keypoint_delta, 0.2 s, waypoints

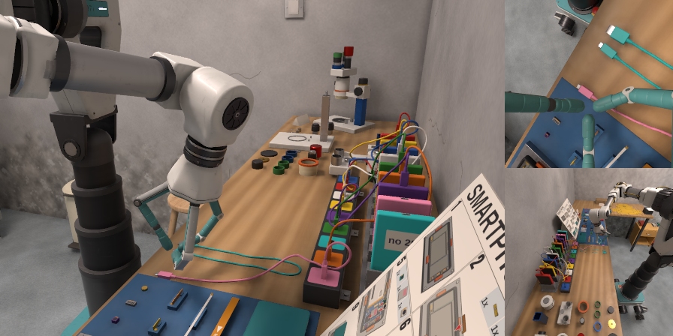R -140 375 540, -32 94 8, 91 33 -24, 12, tips 0 -12 167, 11 7 168, -11 6 168. Base. Camera 409, 0 36 93, 100 1 0

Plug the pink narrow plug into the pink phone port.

R496507500503500500494498503t500500501i500500500m500500500 B500500500
